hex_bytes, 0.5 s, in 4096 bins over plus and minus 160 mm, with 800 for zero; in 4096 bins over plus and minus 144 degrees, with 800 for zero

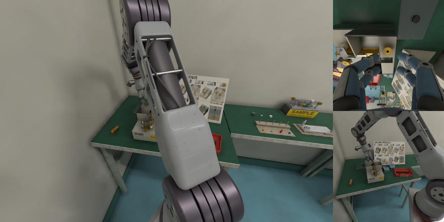R -113 421 684, 29 96 -4, 14 0 99, 40, tips 18 -28 147, 18 28 147, -18 28 147, -18 -28 147. Base. Head -50 37. Camera 1388, 0 60 80, 100 0 0

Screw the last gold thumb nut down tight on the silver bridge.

8307FE86A8018077F9C018008488008007BD8028007C18018008417FF800800800800800
